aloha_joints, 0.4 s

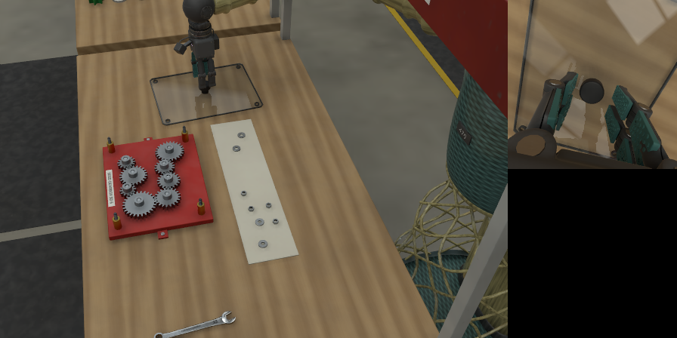R joints 82 70 98 94 88 91 16, 733 -540 62, 0 1 -100, 12 -99 -1, 50. Torso joints 626. Base. Camera 903 879 1090, -16 -69 -71, -98 22 0
[1.437, 1.226, 1.703, 1.641, 1.532, 1.582, 0.287, 0.45, 0.626, 0.000, 0.000, 0.000]

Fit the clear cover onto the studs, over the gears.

[1.423, 1.223, 1.688, 1.637, 1.525, 1.553, 0.286, 0.45, 0.626, 0.000, 0.000, 0.000]
